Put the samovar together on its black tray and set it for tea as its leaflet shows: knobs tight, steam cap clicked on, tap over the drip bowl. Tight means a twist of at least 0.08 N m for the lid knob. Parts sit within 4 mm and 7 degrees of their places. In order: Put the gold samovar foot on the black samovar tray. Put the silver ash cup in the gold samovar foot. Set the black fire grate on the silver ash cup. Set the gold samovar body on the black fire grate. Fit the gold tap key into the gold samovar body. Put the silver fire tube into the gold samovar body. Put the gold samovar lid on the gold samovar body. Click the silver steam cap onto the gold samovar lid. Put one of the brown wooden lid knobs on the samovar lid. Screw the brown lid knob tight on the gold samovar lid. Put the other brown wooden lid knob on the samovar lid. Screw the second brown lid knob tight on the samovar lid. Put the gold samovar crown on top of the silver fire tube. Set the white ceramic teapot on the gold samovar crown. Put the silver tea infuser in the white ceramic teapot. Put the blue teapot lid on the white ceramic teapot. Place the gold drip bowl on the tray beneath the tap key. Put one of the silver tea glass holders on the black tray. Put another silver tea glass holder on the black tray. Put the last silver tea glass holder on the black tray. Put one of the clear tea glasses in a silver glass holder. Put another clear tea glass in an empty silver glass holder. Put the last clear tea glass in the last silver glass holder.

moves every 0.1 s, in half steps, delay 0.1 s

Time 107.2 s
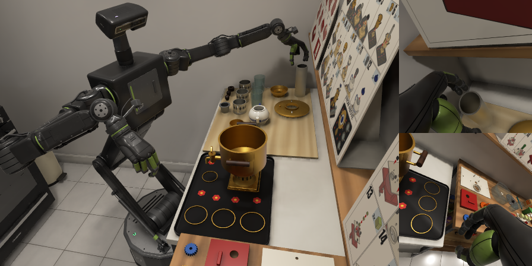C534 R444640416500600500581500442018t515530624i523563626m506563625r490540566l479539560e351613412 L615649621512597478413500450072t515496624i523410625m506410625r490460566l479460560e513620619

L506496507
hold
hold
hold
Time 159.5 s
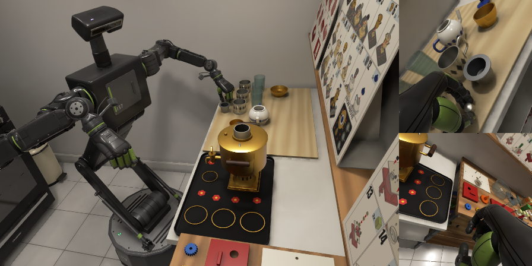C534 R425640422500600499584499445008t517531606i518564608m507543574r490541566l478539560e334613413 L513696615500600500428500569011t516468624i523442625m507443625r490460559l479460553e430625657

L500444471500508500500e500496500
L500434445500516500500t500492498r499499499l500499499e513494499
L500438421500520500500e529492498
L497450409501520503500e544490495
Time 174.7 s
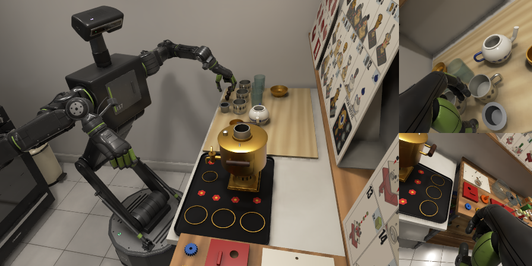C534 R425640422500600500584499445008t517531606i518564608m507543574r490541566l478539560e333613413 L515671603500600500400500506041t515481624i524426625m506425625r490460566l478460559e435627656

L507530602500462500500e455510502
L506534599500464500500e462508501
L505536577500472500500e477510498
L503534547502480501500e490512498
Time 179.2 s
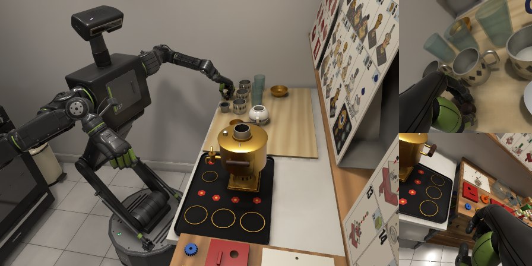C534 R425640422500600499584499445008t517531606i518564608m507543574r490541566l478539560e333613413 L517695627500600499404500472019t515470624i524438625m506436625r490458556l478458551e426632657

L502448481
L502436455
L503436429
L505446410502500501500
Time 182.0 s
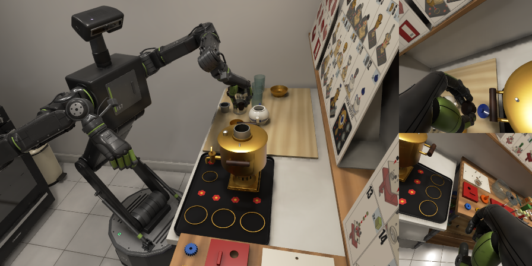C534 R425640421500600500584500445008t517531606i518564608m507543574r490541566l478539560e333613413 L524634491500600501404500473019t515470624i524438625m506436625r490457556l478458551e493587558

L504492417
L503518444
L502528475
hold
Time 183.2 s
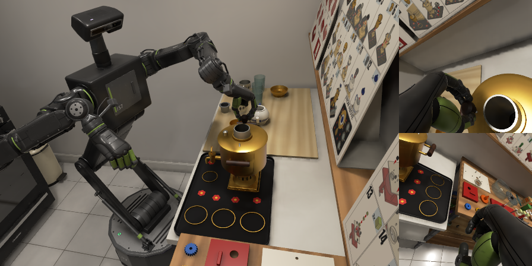C534 R425640421500600500584500445008t517531606i518564608m507543574r490541566l478539560e333613413 L524637474499600500404499473019t515470624i524438625m506436625r490457556l478458551e490591544

L500504504
L499504506
L499504506
L500504504
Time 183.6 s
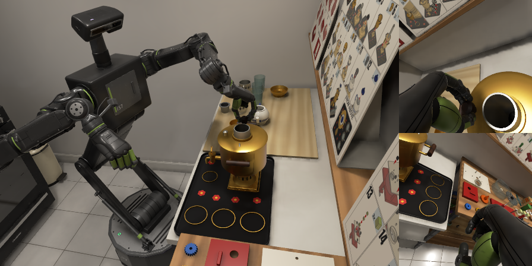C534 R425640421500600500584500445008t517531606i518564608m507543574r490541566l478539560e333613413 L524639474499600500404499474019t515470624i524438625m506436625r490457556l478458551e490592545

L501506503i498508498m500510495
L499506502
L499508502
L499506502
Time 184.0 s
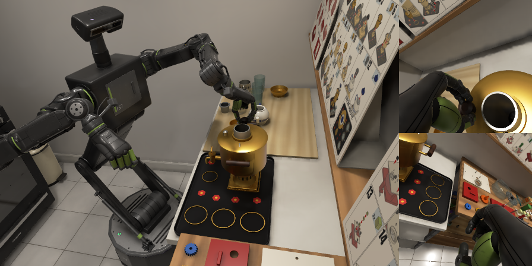C534 R425640421500600500584500445008t517531606i518564608m507543574r490541566l478539560e333613413 L524640474499600500404499474019t515470624i524438625m506436625r490457556l478458551e490593545

hold
hold
hold
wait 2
L499498502500520500500t501485496i499506498m500508497
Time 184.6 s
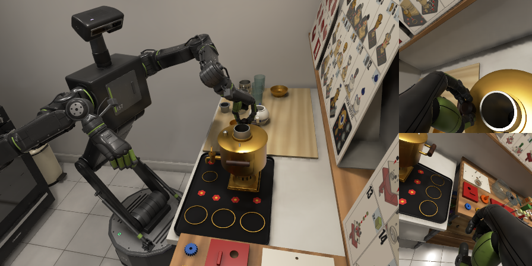C534 R425640421500600500584500445008t517531606i518564608m507543574r490541566l478539560e333613413 L525641474499600500404499474019t515470624i524438625m506436625r490457556l478458551e491593545

L499500502500558500500t501487496
L497502503499586502500t501488497m500507498
L497502503499594502500i499505499
L497502503499596502500
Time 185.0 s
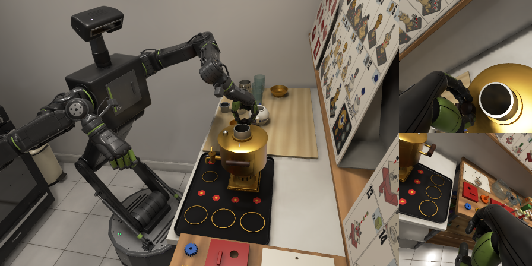C534 R425640422500600500584500445008t517531606i518564608m507543574r490541566l478539560e333613413 L524641474499600501402499518019t515470624i524438625m507436625r490457556l478458551e496594558

L497502501499596502500t501489497
L497502501499594502500
L499500502497572501500
L499500502497534501500
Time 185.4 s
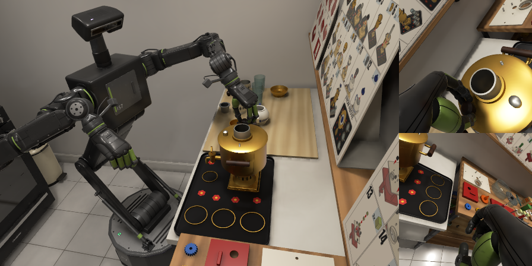C534 R425640422500600500584500445008t517531606i518564608m507543574r490541566l478539560e333613413 L524641474500600502430499572019t515471624i524438625m507436625r490457556l478458551e500599568

hold
hold
Lt501492498i499502499m500504499
L497500501500490500500t500498500i500501500m500501500
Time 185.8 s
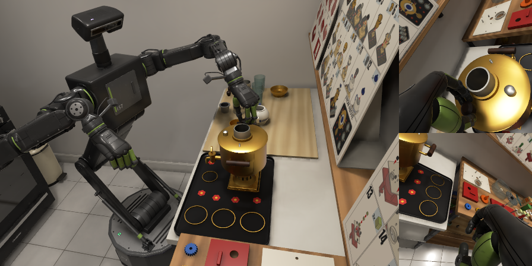C534 R425640421500600500584500445008t517531606i518564608m507543574r490541566l478539560e333613413 L524641474500600501442499581019t515472624i524438625m506436625r490457556l478458551e500601570

L497500501502452501500t500501500i500499500m500499500e496496479
L497500501502414501500t500503500i500497500m500497500
L497500501501394498500t501505500i500493500m500495500
L499498502501388498500t500495500i500501500m499500500r501503510l501503509
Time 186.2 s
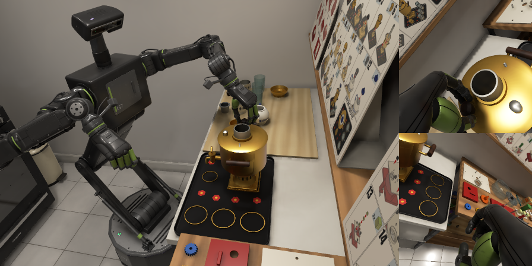C534 R425640421500600500584500445008t517531606i518564608m507543574r490541566l478539560e333612413 L524642474498600501414498550024t515474624i524436625m507433625r490457556l478458551e499600565

L500496504501388498500t500493499m500503500l501503508e466484404
L500496504501392498500t500489498i499506499m500506499r500501505l501501504
L498494504502428496500r500500497l500500498
L498496504501478498500i500503499r500500497
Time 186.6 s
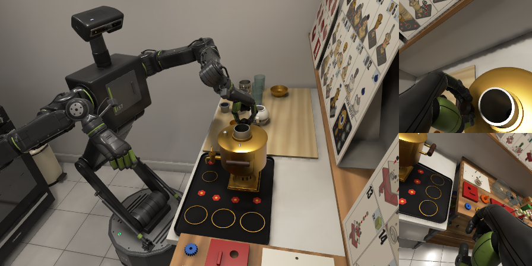C534 R425640421500600500584500445008t517531606i518564608m507543574r490541566l478539560e333613413 L524642474499600500404499473020t515470624i523437625m506433626r490459563l479460557e492597544

L499496506500538500500m500505498r500500497l500500498
L499496508500586500500r500500497l501499498e531496577
L499496508500608500500l501499498e534504592
L498496505499612502500e528516589
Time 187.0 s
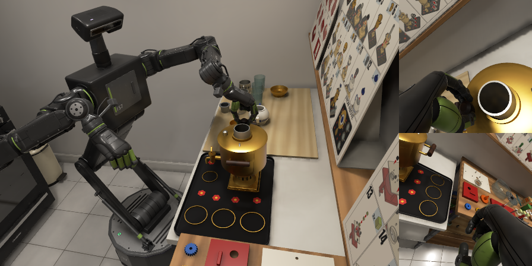C534 R425640422500600500584500445008t517531606i518564608m507543574r490541566l478539560e334613413 L524642475499600501402499522019t516470624i524438625m507433626r490460559l479460554e497598557

L498498504499608502500r500499499l500499498
L498496504497604501500t499495499
L498496504497572501500t500498500i500501500m500502500l500500499
L501496503t500501500i500499500m500499500r500501501l500501501
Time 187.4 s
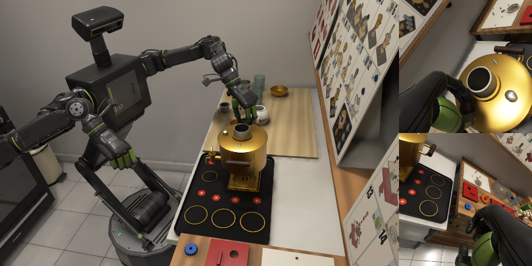C534 R425640422500600500584500445008t517531606i518564608m507543574r490541566l478539560e333613413 L524642475499600501436498577019t516470624i524438625m507434625r490459558l479459552e500602568

L499496502498474499500t500502500i500497500m500497500e500502491
L499498502500424500500t500504500i500495500m500495500
L500498500501398498500m500496500
L501498498501390498500t499500500i500499500m500502500r500500503l500500503
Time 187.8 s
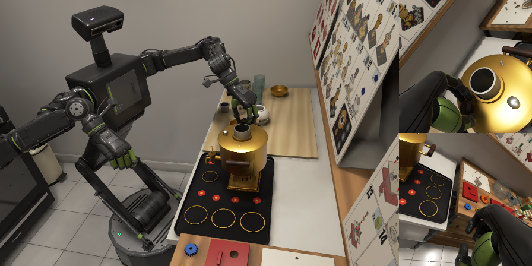C534 R425640422500600500584500445008t517531606i518564608m507543574r490541566l478539560e333613413 L524642475498600501417498555026t516473624i524434625m507430626r491460559l479460553e500603567

L501498498501386498500t499494500i500504501m500506500r499500507l500501506
L502498501501388498500t499494500
L499496502501416498500t500498500i499502500m500502499
Lt500497499i499500499m500503498r500499500
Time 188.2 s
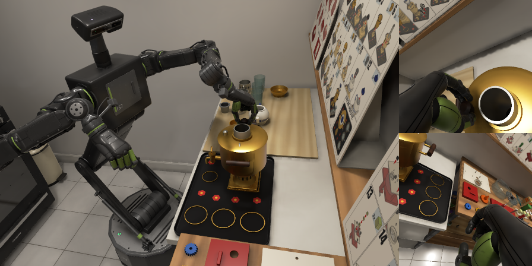C534 R425640421500600500584500445008t517531606i518564608m507543574r490541566l478539560e333613413 L524642474499600499403499474021t515470625i524437626m507432626r490460566l478461559e493600545

L498498505503522499500t501494498i499501499m499505498r500500497l501500497e505494518
L499498508500574500500
L499498508499602502500t500494498i500503499r500500497
L499498506499612502500t498494499m500505499r500500497l501499498e530514590
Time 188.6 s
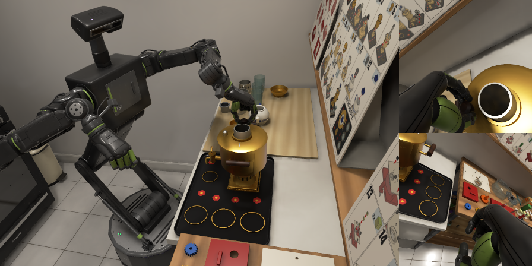C534 R425640422500600500584500445008t517531606i518564608m507543574r490541566l478539560e334613413 L524642474499600500401499515019t517469624i523437625m506433625r490460563l479461557e497601556

L498498504499612502500l501499498
L498498504499610502500i500501500r500500497l500500498
L500498504498584499500t499497499m500502499r500500499
Lt501500500i500499500m500500499r500500501l500500501
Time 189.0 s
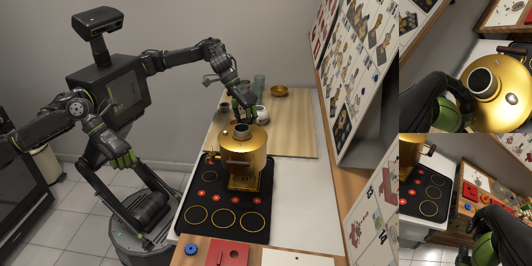C534 R425640422500600500584500445008t517531606i518564608m507543574r490541566l478539560e333613413 L524642475500600502438498578019t517469625i524438625m506433626r490460560l479461554e501606569

L501498503498484499500t501502500i500497500m500498500
L500498500499432502500t500504500i500495500m500496500
L498498499500400500500m500496500
L500496500501388498500t499504500i500497500m500499500r500500501l500500501
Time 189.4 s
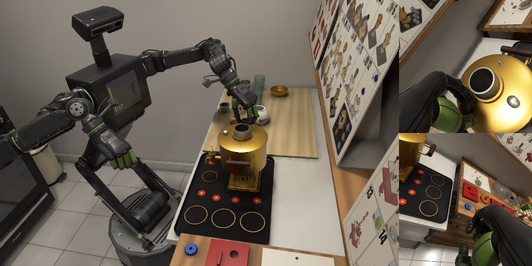C534 R425640422500600500584500445008t517531606i518564608m507543574r490541566l478539560e333613413 L524642475498600501418498557025t517472625i524434625m506430625r490460561l479460555e500605567

L502496501501386498500t498495500i500503501m500505500r500500505l500501504
L502496501501388498500i500503501e462488398
L499498502501414498500i500504500m500505500r500500503
L497498501501458498500t500498499i500501499m500502499
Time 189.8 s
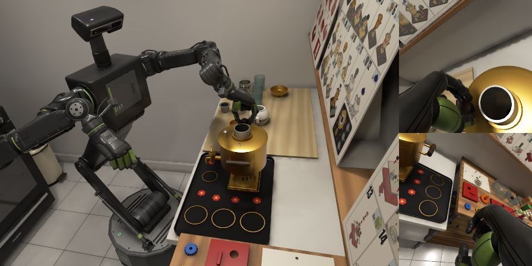C534 R425640421500600500584500445008t517531606i518564608m507543574r490541566l478539560e333613413 L524641474499600499403499475021t515470625i524436626m506432626r490460566l478461559e493601545

L498498504502514501500t501494498i500502499m500504498r500500498l501499498
L498498505500570500500r500500497e526498560
L497498507500602500500t500493498i500502499m500505498r500500497l501500497
L497498507499612502500t499495499i500501500m500504499r500500497l500500498
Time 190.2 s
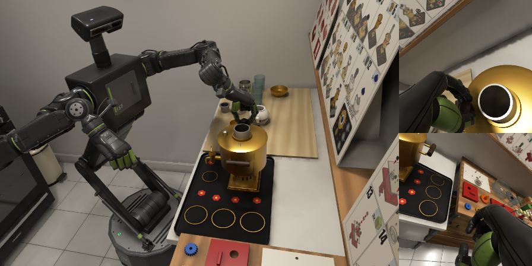C534 R425640421500600500584500445008t517531606i518564608m507543574r490541566l478539560e334613413 L524642474499600500400499503019t517469624i524437625m506433625r490460564l479460558e495601550

L498498505499612502500t498494499i499502500r500500497l500500498e524522585
L498498504499610502500r500500497l500500498
L500498504497588501500r500500497l500499498
L501498503496546500500r500499498l500499498
